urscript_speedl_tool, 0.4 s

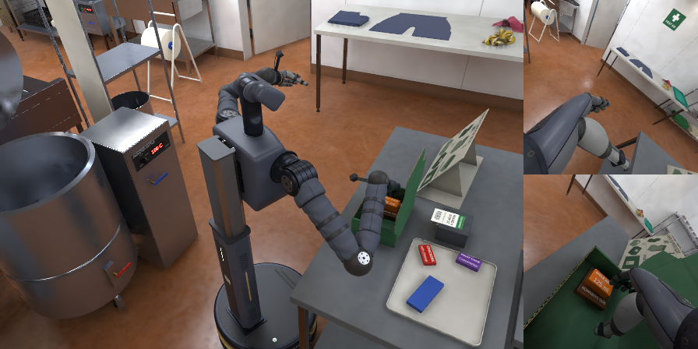R 402 1157 1197, 12 99 -2, 52 -4 85, 78, tips 15 0 125, 21 93 126, 4 93 125, -13 94 122, -27 91 108. L 112 862 1706, 88 46 12, 23 -19 -95, 96, tips 15 12 123, 21 -106 124, 4 -106 125, -13 -107 122, -28 -104 102. Base. Camera 2104, -5 63 77, 100 8 0

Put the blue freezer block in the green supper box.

speedl(in_tool([-0.009, -0.238, -0.005, 0.01, 0.13, 0.00]), a=5) # right
rq_move(47) # right
set_thumb([0.000, 0.000, 0.000]) # right
set_index([0.000, 0.000, 0.000]) # right
set_middle([0.000, 0.000, 0.000]) # right
set_ring([0.000, 0.000, 0.000]) # right
set_little([0.000, 0.000, 0.000]) # right
speedl(in_tool([0.000, 0.000, 0.000, 0.00, 0.00, 0.00]), a=5) # left
rq_move(0) # left
set_thumb([0.000, 0.000, 0.000]) # left
set_index([0.000, 0.000, 0.000]) # left
set_middle([0.000, 0.000, 0.000]) # left
set_ring([0.000, 0.000, 0.000]) # left
set_little([0.000, 0.000, 0.000]) # left
set_base([0.000, 0.000, 0.000])
